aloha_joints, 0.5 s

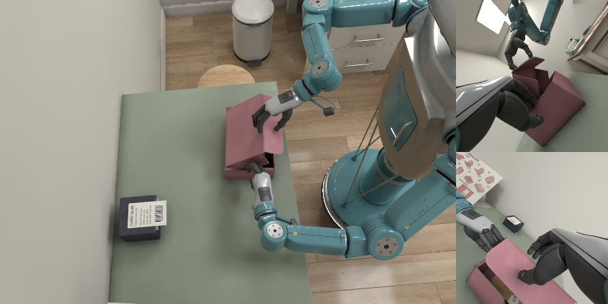R joints 90 13 -79 105 30 -84 81, 551 61 177, 27 18 -94, 94 15 30, 38, tips 15 20 125, 21 73 126, 4 74 125. L joints 53 32 -30 61 -58 71 82, 601 170 73, 30 -65 -70, 2 74 -67, 21, tips 15 -29 124, 21 -67 126, 4 -64 125. Torso joints 246. Base. Camera 645 623 1143, 3 -45 -89, -100 2 -4
[0.927, 0.560, -0.516, 1.073, -1.011, 1.239, 1.439, 0.22, 0.015, -0.029, 0.124, 0.021, -0.067, 0.126, 0.004, -0.064, 0.125, 1.576, 0.219, -1.376, 1.839, 0.532, -1.468, 1.419, 0.40, 0.015, 0.020, 0.125, 0.021, 0.073, 0.126, 0.004, 0.074, 0.125, 0.246, 0.000, 0.000, 0.000]

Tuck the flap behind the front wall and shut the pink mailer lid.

[0.925, 0.553, -0.528, 1.057, -1.029, 1.236, 1.430, 0.07, 0.015, -0.029, 0.124, 0.021, -0.051, 0.122, 0.004, -0.065, 0.125, 1.554, 0.217, -1.390, 1.816, 0.502, -1.447, 1.424, 0.40, 0.015, 0.020, 0.124, 0.021, 0.073, 0.126, 0.004, 0.073, 0.125, 0.246, 0.000, 0.000, 0.000]
